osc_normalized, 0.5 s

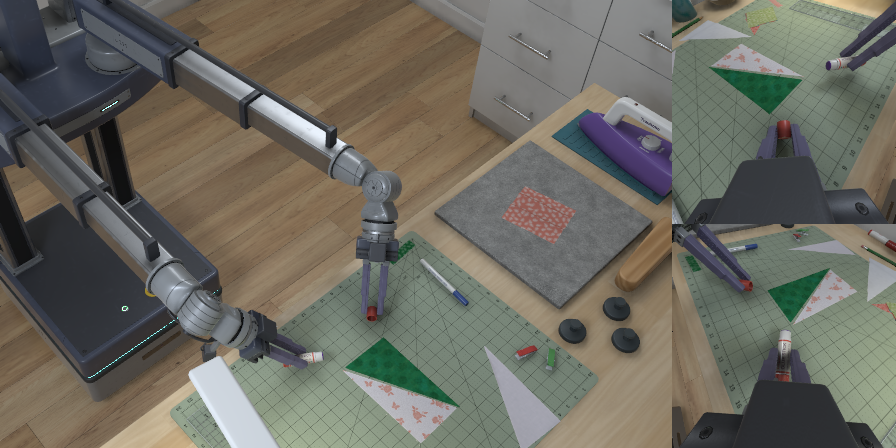R 948 -35 42, 41 56 -72, 81 -59 0, 18. L 958 147 36, 45 -49 -74, -73 -68 0, 19. Camera 1532 -551 1348, -45 46 -76, 69 73 3

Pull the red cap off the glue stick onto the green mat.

[0.000, 0.000, 0.000, 0.000, 0.000, 0.000, 1.00, 0.029, -0.036, -0.063, 0.075, 0.062, -0.001, -0.31]
